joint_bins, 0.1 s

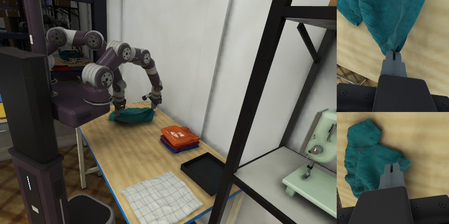R joints 7 51 39 54 49 24 -29, 612 -191 133, 37 26 -89, -29 -88 -38, 3. L joints -51 38 39 82 -40 29 62, 354 -64 137, 21 23 -95, -40 -87 -30, 3. Torso joints 841. Base. Camera -585 -813 711, 84 35 -41, 43 -90 11

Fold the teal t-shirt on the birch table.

131 132 127 127 125 128 129 3 124 135 126 123 133 129 128 3 128 128 128 128
